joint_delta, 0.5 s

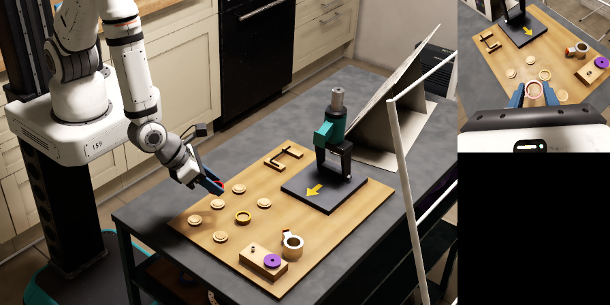R joints 12 34 132 96 37 21, 513 43 109, 37 54 -76, 83 -56 0, 36. Torso joints 568. Base. Camera 1266 -724 969, -55 60 -58, 74 67 -2

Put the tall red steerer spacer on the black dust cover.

R382414437374468756464 B500500500
